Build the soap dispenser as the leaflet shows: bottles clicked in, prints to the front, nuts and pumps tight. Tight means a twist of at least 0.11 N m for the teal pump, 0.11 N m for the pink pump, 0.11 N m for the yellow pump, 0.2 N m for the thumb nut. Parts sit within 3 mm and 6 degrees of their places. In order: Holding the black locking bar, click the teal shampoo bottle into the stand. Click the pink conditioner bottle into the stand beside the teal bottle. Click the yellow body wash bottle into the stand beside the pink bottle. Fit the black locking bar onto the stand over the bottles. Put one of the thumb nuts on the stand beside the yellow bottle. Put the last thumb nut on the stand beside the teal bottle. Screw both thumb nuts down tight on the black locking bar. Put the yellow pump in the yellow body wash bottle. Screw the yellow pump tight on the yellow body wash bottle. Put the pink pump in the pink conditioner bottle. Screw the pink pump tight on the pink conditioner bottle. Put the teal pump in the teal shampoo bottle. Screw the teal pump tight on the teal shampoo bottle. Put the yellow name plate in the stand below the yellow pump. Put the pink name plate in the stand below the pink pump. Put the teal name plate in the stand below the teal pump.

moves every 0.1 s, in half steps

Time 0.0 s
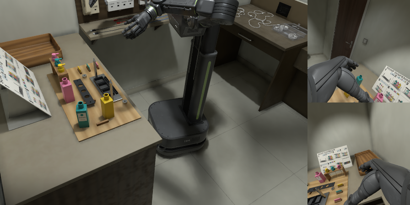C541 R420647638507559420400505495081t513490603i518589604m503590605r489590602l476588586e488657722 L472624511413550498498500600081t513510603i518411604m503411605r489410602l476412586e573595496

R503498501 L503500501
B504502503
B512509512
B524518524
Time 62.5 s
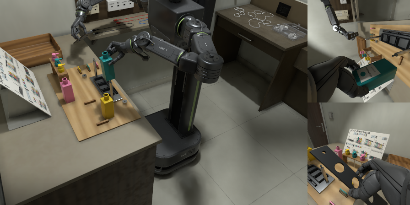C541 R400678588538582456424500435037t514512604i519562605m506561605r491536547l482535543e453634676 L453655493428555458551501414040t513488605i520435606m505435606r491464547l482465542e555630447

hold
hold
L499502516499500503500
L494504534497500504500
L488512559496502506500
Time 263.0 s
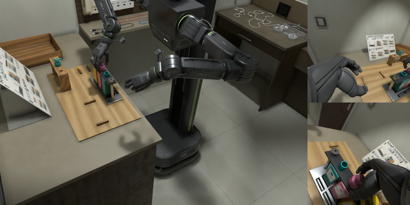C541 R440683524500600501444501417044t512511605i520567605m505568606r492535554l482533549e430598602 L484660458466576556586500552036t512485604i520437606m505437606r491466556l482467550e592635458

R497500504498396501500r500500501e471548580
R495500504497416499500r500499501e479542559
R496498502497434499500e485536538
R496498502497450499500
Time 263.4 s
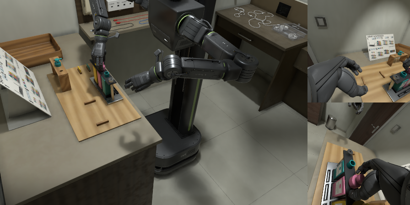C541 R439683525499600500490500400044t512511605i520567605m505568606r492534555l482533550e426605613 L483660458466576556586500552036t512485604i520437606m505437606r491466556l482467550e592635458

R498498501497466499500
Rr500500501
R501498502500492500500
hold
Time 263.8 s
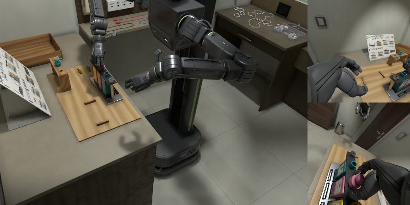C541 R439683524500600500502500400044t512511605i520567605m505568606r492534556l482533550e426606614 L484660458466576556586500552036t512485604i520437606m505437606r491466556l482467550e592635458

hold
hold
R501502502500502500500t500503500i500497500m500497500
R501504502t500505500i500495500m500494500
R502504499500504500500
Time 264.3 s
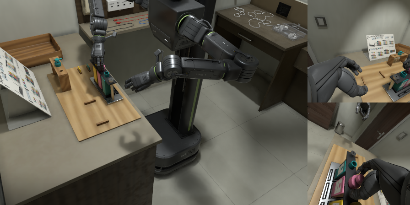C541 R439683524500600500502500400042t512512605i520566605m505567606r492534556l482533550e426606614 L484660458466576556586500552036t512485604i520437606m505437606r491466556l482467550e592635458

R502504499500508500500t500505500i500495500m500494500
R501504502500526500500t500505500i500495500m500495500
R502502504500550500500
R502500504500576500500t501506499i499497500m500496499r500500499
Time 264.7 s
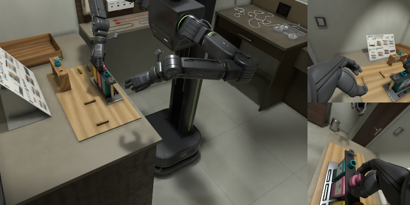C541 R439684524500600500488500401030t512518605i520560605m505560606r492534556l482533550e425607613 L483660458466576556586500552036t512485604i520437606m505437606r491466556l482467550e592635458

R499500503498596501500t502519495i499491498m500490496r500500498l501500499
R498498501498612501500t503529489i498485496m499484493l501500498e500520443
R498498501498622501500t502525491i498487496m499486494r500500497e508506419
R499498503498622501500t501522493i498488497m499486496l501500498e528470394
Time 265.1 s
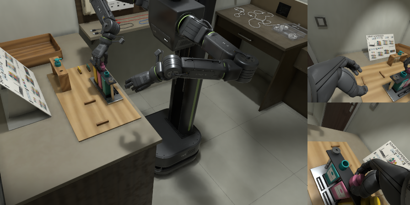C541 R439684524501600501432501426025t513521604i520558605m505559605r492534554l482533548e425611605 L484660458466576556585500552036t512485604i520437606m505437606r491466556l482467550e592635458

R499498503499620503500t501519495i499490498m500489497r500500498l501500498e550438380
R500498504501622502500t500514496i499493498m500491497r500500498e576416370
R499498507501626502500t500511497i499495499m500493498r500500498l500500498e595414369
R499498507501628502500t500508498i499497499m500495498r500500498l500500498e597436382
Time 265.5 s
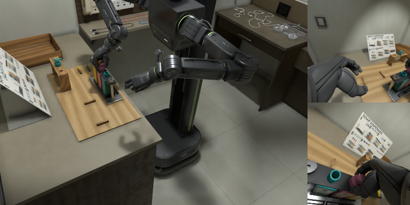C541 R439684524501600500400501490026t513520604i520558605m505559605r492534551l483533546e435599584 L484660458466576556586500552036t512485604i520437606m505437606r491466556l482467550e592635458

R498496505501626502500t499506499m500496499r500500498e577472404
R501498506501612502500t498505499i500498500r500501498l500501499e560494425
R501498506500592500500t499509499i500497500m500496499e548500442
R503498505500558500500t500511498m500495499
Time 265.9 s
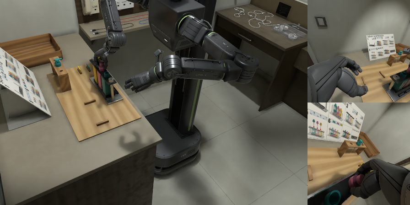C541 R439684524500600501417500556028t512518604i520558605m505558605r492534549l482534544e447595570 L483660458466576556586500552036t512485604i520437606m505437606r491466556l482467550e592635458

Rt501510498m500496499r500501499l500501499
R502498504t501508498i499499499m500497499
R502498504500502500500t501506499m500498499
Rt501505499r500500501l500500501
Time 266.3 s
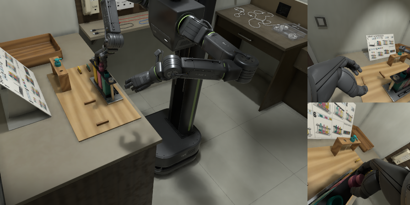C541 R439684524500600501425500566028t511518604i520558605m505558605r492535548l482535543e449595568 L483660458466576556586500552036t512485604i520437606m505437606r491466556l482467550e592635458

Rr500500502l500499502
Rt501503500i500499500m500499500r500500501l500500501
R499498503500498500500t499500500i500499500m500499500r500500499l500500499
R499498503500496500500t500499500i500501500m500501500
Rt500498500i500502500m500502500
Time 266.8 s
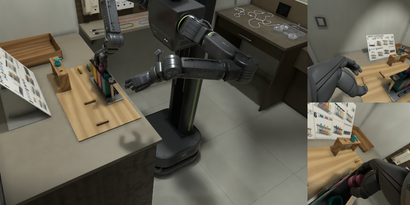C541 R439684524500600501424499565029t511517605i520559605m505559606r492535549l482534544e449595568 L484660458466576556586500552036t512485604i520437606m505437606r491466556l482467550e592635458

R502498504500496500500t500498500i500503500m500503500
R504496503500496500500t500497500i500503500m500503500
R503494501500482500500t500494500i500507500m500508500r500500502l501499502
R503494501500462500500t501496500r500499504l501498502e479502521
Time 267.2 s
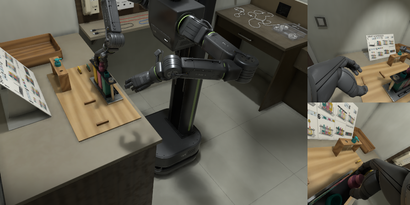C541 R439684524500600501420499560040t511512605i520564605m505565606r492535549l482534544e449594568 L484660458466576556586500552036t512485604i520437606m505437606r491466556l482467550e592635458

R503494501498434501500r500499503l500499504e467502538
R502496504498410501500r500498503e470486549
R502498504498392501500r500499503l500500503
R503498505500384500500e461488571
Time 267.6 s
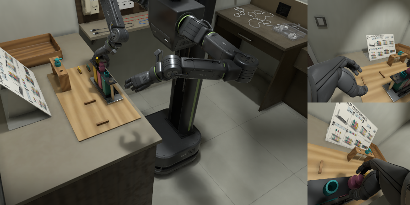C541 R439683524499600500400499510044t512511605i520567605m505568606r492533553l482533548e444592576 L483660458466576556586500552036t512485604i520437606m505437606r491466556l482467550e592635458

R504498505500382500500e435518592
R503498505499380498500r499500501l500500502
R500498504499380498500
R500500504499380498500r500501501e449532608
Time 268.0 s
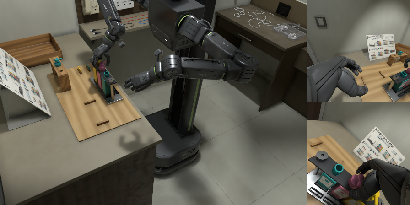C541 R439683524500600501419500442044t512511605i520567605m505568606r491533555l482533550e434594592 L483660459466576556586500552036t512485604i520437606m505437606r491466556l482467550e592635458

R500498504498382501500e452548609
R500498504498386501500e456558600
R496500506497398499500e468552581
R495500504497416499500e478544557
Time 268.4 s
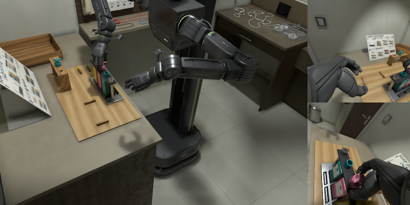C541 R439683525499600501465501406044t512511605i520567605m505568606r492534555l482533550e427602609 L484660458466576556586500552036t512485604i520437606m505437606r491466556l482467550e592635458

R496498502497434499500e487528535
R498498501497450499500e493518519
R498498501499466498500
hold
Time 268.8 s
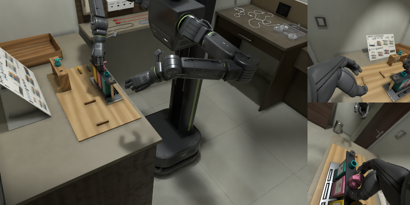C541 R439683525500600500499500400044t512511605i520567605m505568606r492534555l482533550e426606614 L484660458466576556586500552036t512485604i520437606m505437606r491466556l482467550e592635458

R501500502500492500500
hold
hold
hold
R501500502500502500500t500505500i500495500m500494500
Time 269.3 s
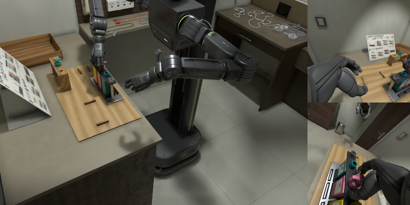C541 R439683524500600500502500400044t512511605i520567605m505568606r492534555l482533550e426606614 L484660458466576556586500552036t512485604i520437606m505437606r491466556l482467550e592635458

R501502502500504500500
R500504500t500505500i500495500
R500504500500508500500t500505500i500495500m500495500
R500504500500526500500t500504500
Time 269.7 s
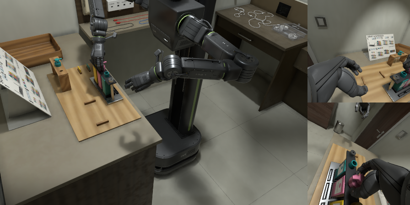C541 R439684524500600500500500400033t512516605i520562605m505562606r492534555l482533550e426606613 L484660458466576556586500552036t512485604i520437606m505437606r491466556l482467550e592635458

R501502502500550500500t500501499i499500500m500499499
R502500504500576500500t501516496i499493499m500492497r500500499l500500499
R501498502498596501500t504533487i498484495m499483493r500500497l501500498
R501498502498612501500t506544476i497476491m499476489
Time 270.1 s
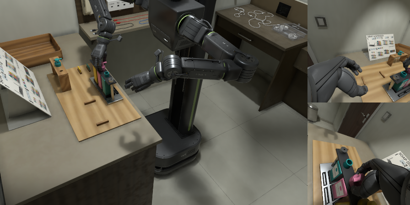C541 R439685524500600501455501411025t512521604i520559605m505559605r492534554l482533549e425610611 L484660458466576556586500552036t512485604i520437606m505437606r491466556l482467550e592635458

R498498501498622501500t506541478l501500498e508508419
R501498502499622503500t505537482i498480493m499480491r500500498l500500498e526472395
R501498502499620503500t504531487i499484495m497483494r499500498e550436380
R500498504501622502500t503524492i499488497m497487496r499500498l500500498e576416370
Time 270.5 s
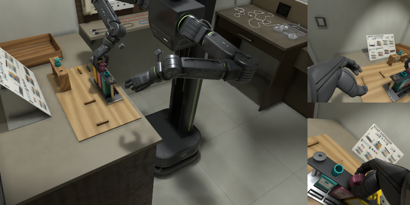C541 R439685524501600500411501455024t512521604i521558605m506559605r492534551l482533547e428607595 L483660458466576556586500552036t512485604i520437606m505437606r491466556l482467550e592635458

R500498504501626502500t503516496i498493499m499491498r500500498e595412369
R498498505501628502500t502511497i499495499m500493498r500500498l501501498e598434379
R498496505501626502500t501508498i499496499m501495498r500501498e578470402
R500498504501612502500t500506499i499497499m501496499r500501498l500501498e562490425
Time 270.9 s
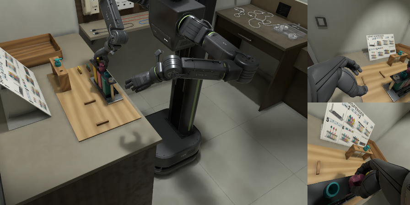C541 R439685524500600500407500537026t513519604i520558605m505558605r492534549l483534545e443595575 L484660458466576556585500552036t512485604i520437606m505437606r491466556l482467550e592635458

R500498504500592500500t500505499i499498499m501498499e550498441
R502498504500558500500i499499500r500501500
Rt501510498i500497500m500497499
Rt501515496i499495499m499494498l500501500
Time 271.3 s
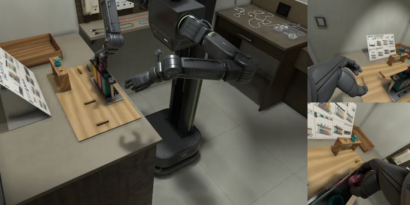C541 R439685524500600500424500565027t512519604i520559605m506559605r492535549l482534544e449595568 L483660458466576556586500552036t512485604i520437606m505437606r491466556l482467550e592635458

R500498504500502500500t502517496i499493499m499492498r500501499
Ri499493498l500501499
Ri499492498
Rt501509498i500496499m500497499
R500498504500498500500t499500500i500501500m500501500r500500501l500500501
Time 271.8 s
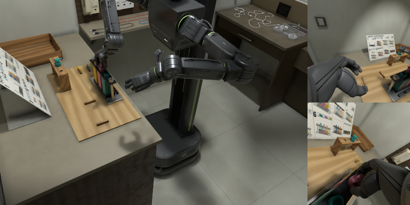C541 R439685524500600500425500566026t513519604i520558605m505558605r492536548l482535543e449595568 L484660458466576556586500552036t512485604i520437606m505437606r491466556l482467550e592635458

R502496504500484500500t500499500i500502500
R502496504500460500500t500499500i500502500m500502500e481502520
R503494501500432500500t500499500i500503500m500503500e469500537
R503494501498408501500t500498500i500503500m500503500e473486546
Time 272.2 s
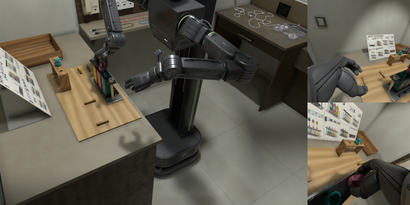C541 R439684524500600501413500549031t513517604i520560605m505560605r492536549l482535544e446595571 L484660458466576556586500552036t512485604i520437606m505437606r491466556l482467550e592635458

R501494502498392501500t500493500i500507500m500508500r500500502l501499502
R504494503500382500500r499500503l500499502e460486574
R504496505500378500500t500496500r500498505l501498504e430522597
R503498505500378500500r500499503e425536608
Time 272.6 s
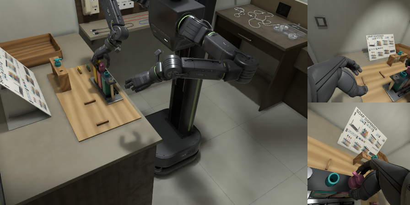C541 R439683524500600501401500484044t513511604i520567605m505567605r491535551l482534546e440593583 L484660458466576556586500552036t512485604i520437606m505437606r491466556l482467550e592635458

R498500505497380499500l500499503
R498500505497380499500r500500502e450530610
R500500504499382498500e455542607
R501498506500384500500l500500501e464546597
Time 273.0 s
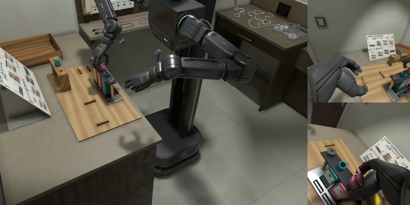C541 R439684524500600501437501423044t513511604i520567605m505568605r492535554l482533549e430599602 L483660458466576556586500552036t512485604i520437606m505437606r491466556l482467550e592635458

R498498505498398501500r500499501e472546577
R497498504497416499500e481540553
R496498502497434499500e486534535
R498498501497448499500
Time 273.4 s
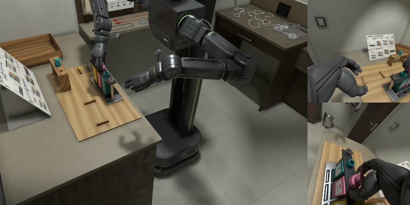C541 R439683525499600501486501401044t513511604i520568605m505568605r492534555l482533550e426605613 L483660458466576556586500552036t512485604i520437606m505437606r491466556l482467550e592635458

R499498503497464499500i499499500
hold
hold
R501500502
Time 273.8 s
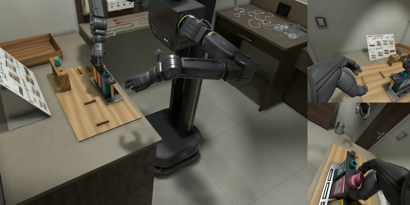C541 R439683524500600500502500400044t513511604i519568605m505568605r492534555l482533550e426606614 L484660458466576556586500552036t512485604i520437606m505437606r491466556l482467550e592635458

hold
hold
R501500502t500505500m500495500
R501502502500502500500
R502504499500504500500t500505500i501500500m500495500
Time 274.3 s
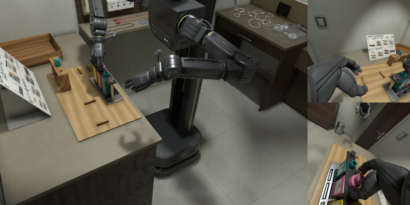C541 R439684524500600500501500400039t513514605i519567605m505565605r492534555l482533550e426606614 L484660458466576556586500552036t512485604i520437606m505437606r491466556l482467550e592635458

R502506499500508500500t500504500m500495500
R502504499500526500500t500504500m500495500
R501502502500550500500t500504500
R502500504500576500500t501513497i499492499m500494498r500500499
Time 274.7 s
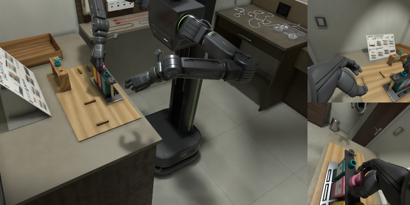C541 R439685524500600500488500401033t513518605i520567605m505560606r492534555l482533550e425608613 L483660458466576556586500552036t512485604i520437606m505437606r491466556l482467550e592635458

R501500502498598501500t503534487i498481497m500484493r500500498l501500498
R501498502498612501500t507547471i497472491m499475486r500500497e500520443
R500496500498622501500t508546470i498476492m499474486e511502415
R500496500499622503500t507545473i498479493m499474487r500500498l501500498e528470394
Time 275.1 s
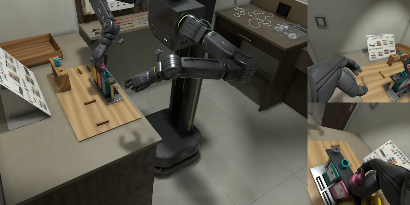C541 R439685524501600501432501427025t512522604i520559604m506558605r492534553l482533548e425611605 L483660459466576556586500552036t512485604i520437606m505437606r491466556l482467550e592635458

R500496500499620503500t506540479i498483496m498478491r500500498e550440380
R501496502501620502500t505533485i497488498m499482493r500500498l500500498e574418370
R499496503501624502500t505526490i498493499m501487495r500500498l500500498e595412369
R497496504502628504500t504518495i498496500m501491497r500500498e599432381
